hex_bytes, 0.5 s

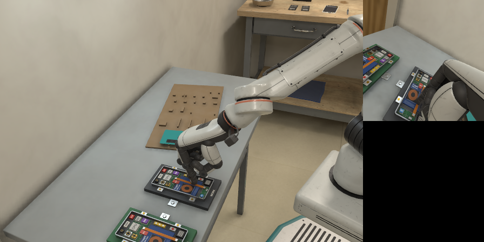R -2 669 675, -8 99 -14, -91 -1 41, 0, tips 30 62 114, 25 64 176, 9 62 105, -14 57 94, -32 55 85. Base. Camera 706, -3 57 82, 100 5 0

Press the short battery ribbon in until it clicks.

87391A70D7228027FBFFF8008008007FA7EC7F28008008008008008008008008007FF802803
